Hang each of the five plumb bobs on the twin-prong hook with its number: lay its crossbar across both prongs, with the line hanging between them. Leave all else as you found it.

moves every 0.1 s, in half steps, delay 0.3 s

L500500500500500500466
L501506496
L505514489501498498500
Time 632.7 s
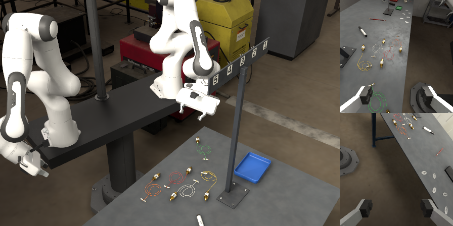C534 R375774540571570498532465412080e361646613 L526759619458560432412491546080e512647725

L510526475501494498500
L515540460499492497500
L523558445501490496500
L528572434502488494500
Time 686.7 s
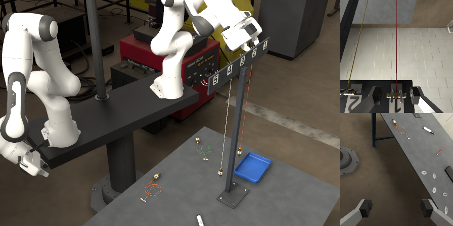C534 R375774540571570498532465412080e361646613 L585659588561563451563500578046e517648724

R524508500503496499500 L489500509
R546514497506492499500 L479500517
R565518496507490500500 L470502526
R588526495509486501500 L468502541
R604530493511484502500 L471504557
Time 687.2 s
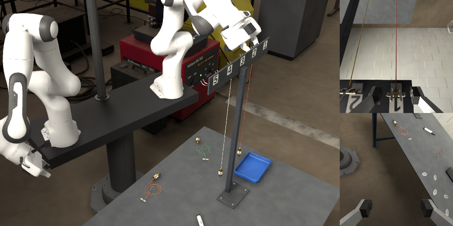C534 R378775540571570500533466412080e362646612 L584659589561562451563500578046e516647725

R613534494512482501500 L478508572
R615534494512482501500 L489514584
R618534493511482502500 L507518597
R618534493511482502500 L521522604e473500583
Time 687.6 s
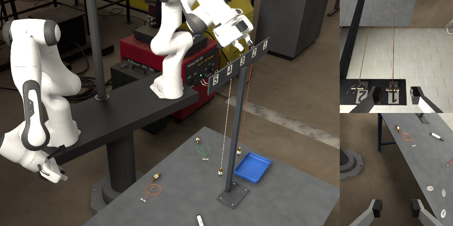C534 R396780539570570513543473414046e366649603 L577659598561562450563500578046e510644735

R615534494509482504500 L529524611e477504584
R615534494511482505500 L533526612
R617534492511482505500 L535526613
R617536492509482504500 L536526611
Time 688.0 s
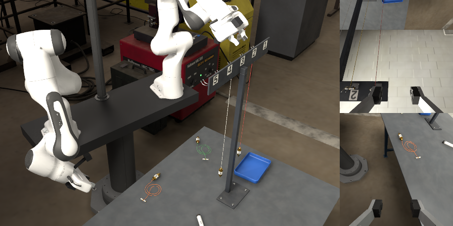C534 R422788537566569530555482419046e373657590 L577663619561562450563500578046e503643753

R614534492508484506500 L532524606
R607530492508484506500 L528522594
R589526493507486504500 L524518575
R569522494505490503500 L518512558
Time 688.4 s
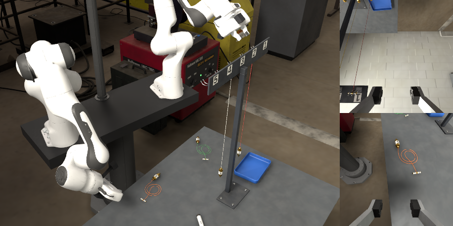C534 R448796536557568545568492427046e384668579 L584669644561562450563500577046e497646771

R547514495502494501500 L512508539
R526508498500496500500 L509504523
R509504497 L503502509
hold
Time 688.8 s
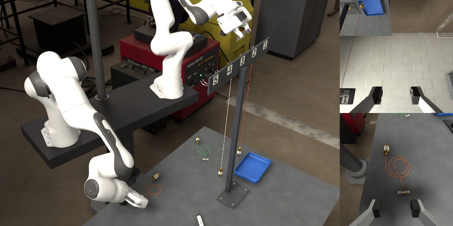C534 R469802535548567556576499435046e395681572 L589673662561562450563500577046e493651782

R499500497500502500500
hold
hold
L500500500
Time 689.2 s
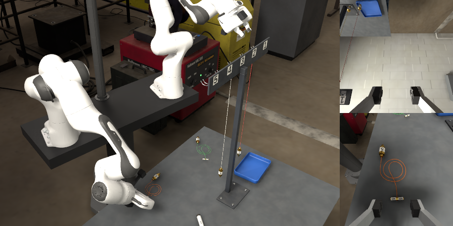C534 R472803535547567557577500437046e397683572 L590673665561562451563500578046e492652784

hold
R502504501
R502510504
R504520508
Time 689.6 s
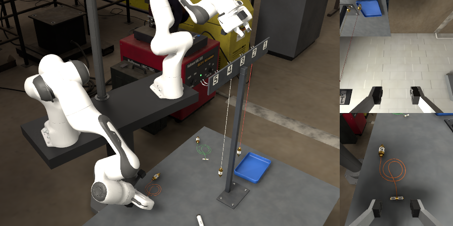C534 R472803534547567557577500436046e397683572 L590673665561563451563500578046e492651783

R506528509500498500500
R506528509
R504522505
R503516502
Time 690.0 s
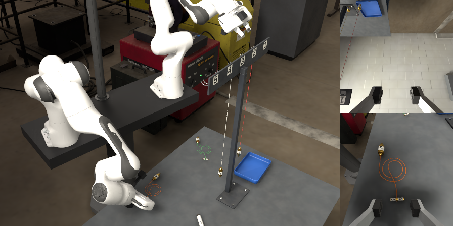C534 R473805535547567557577500436046e397685571 L590673665561563451563500578046e492651783

R502510501
hold
hold
R500500500500500500460
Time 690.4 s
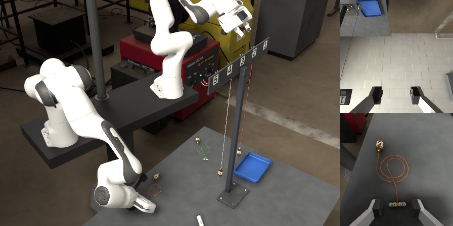C534 R474810536547567557577500437046e399688570 L590673665561563451563500578046e492651783

R500500500500500500460
R500500500500500500460
hold
R500500500500500500460
R500500500500500500490
R500500500500500500490
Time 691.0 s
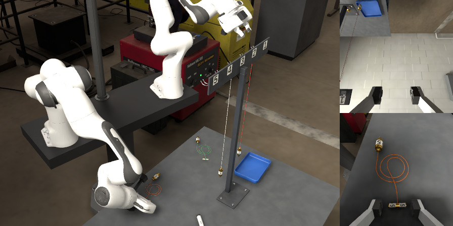C534 R474811536547567557577500437045e399688570 L590673665561563451563500578046e492651783

R500500500500500500490
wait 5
R500492500
R502480501
R503460507
R505438513
R511412522
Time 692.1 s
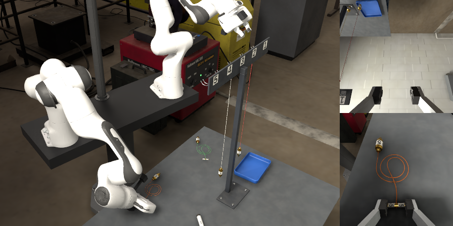C534 R474811536547567557577500437029e399688570 L591673665561563451563500578046e492651783

R515396532
R516388540
R517384543
R519382544
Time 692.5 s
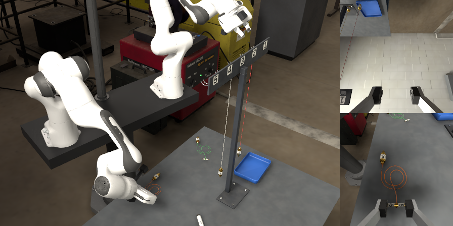C534 R475797539547567557577500436029e397678575 L591673665561563451563500578046e492651783

R520382542
R518382541
R518382541
R519382544500498500500
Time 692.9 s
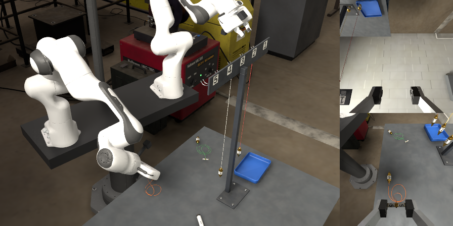C534 R479771549547568556577500436029e392662590 L591673665560563451563500578046e492651783

R519382544
R519380544498496496500
R520380542492496490500
R520382542488494482500
